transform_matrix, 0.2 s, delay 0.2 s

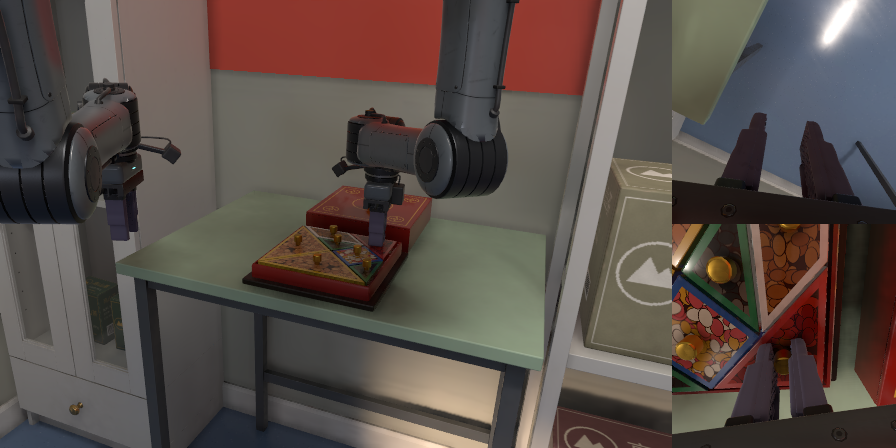R 338 -360 876, 0 0 -100, 70 -72 0, 15. L 453 96 934, 0 0 -100, -85 53 0, 31. Base. Camera -451 251 1269, 79 -51 -35, -53 -85 4
right matrix: 0.717 0.697 0.004 0.338 0.697 -0.717 0.002 -0.360 0.004 0.001 -1.000 0.876; gripper: 0.015
left matrix: -0.530 -0.848 -0.001 0.453 -0.848 0.530 -0.003 0.096 0.003 0.000 -1.000 0.934; gripper: 0.031
base: 0.000 0.000 0.000

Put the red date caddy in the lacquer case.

right matrix: 0.717 0.697 0.004 0.338 0.697 -0.717 0.000 -0.361 0.003 0.002 -1.000 0.876; gripper: 0.031
left matrix: -0.530 -0.848 0.000 0.453 -0.848 0.530 -0.003 0.096 0.003 -0.001 -1.000 0.934
